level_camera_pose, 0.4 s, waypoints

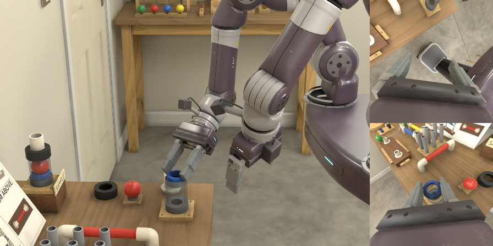R -34 674 1286, -50 57 -66, -80 1 61, 43. L 119 573 1086, -6 90 43, 71 -26 65, 94. Camera 789, -1 40 92, 100 2 0
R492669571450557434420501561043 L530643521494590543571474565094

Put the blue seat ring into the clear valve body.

R492669572450557434421501561060
